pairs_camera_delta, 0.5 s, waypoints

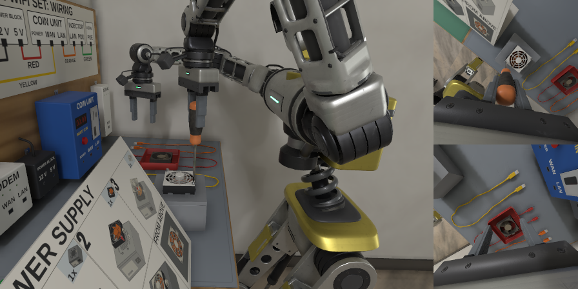R -249 -90 926, -6 94 34, -95 -16 27, 60. L -47 -58 637, -5 94 35, -50 -32 80, 29. Base. Camera 447, 6 -94 -34

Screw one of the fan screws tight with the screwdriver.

R: position x=+0 y=+0 z=-1 rotation rx=-0.1 ry=-0.2 rz=-0.1 | L: position x=+0 y=+7 z=+2 rotation rx=-2.4 ry=+29.1 rz=+10.4 grip=-29 | base forward=+0 left=+0 turn_left=+0.0
